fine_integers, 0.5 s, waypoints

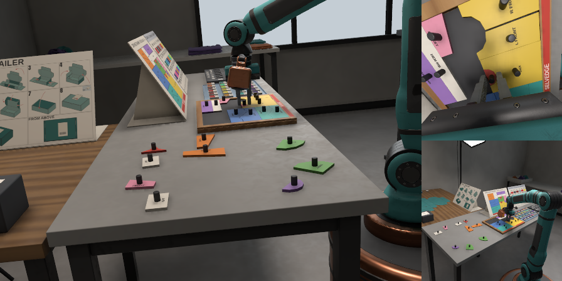R 562 -118 34, 0 0 -100, -99 -15 0, 22. Camera 377 1248 331, 21 -93 -30, -98 -19 -9
56221,-11793,3362,-23839,20460,55,2198

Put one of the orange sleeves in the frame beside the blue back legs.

56292,-10573,6787,-23837,20453,38,2198
